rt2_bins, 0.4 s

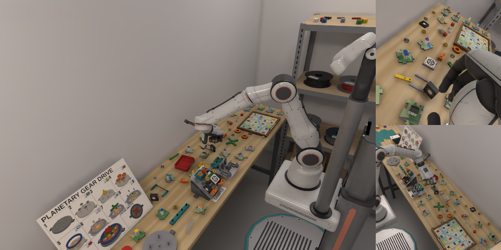R 604 51 100, 16 1 -99, 2 -100 -1, 27, tips 23 32 157, 23 98 157, 9 62 106, -14 57 94, -30 56 84. Base. Camera -60 1024 1004, 54 -65 -54, -80 -60 -8

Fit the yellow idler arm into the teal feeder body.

0 151 115 123 128 127 138 233 129 132 129 129 121 128 128 128 128 128 128 128 128 128 128 128 128 128
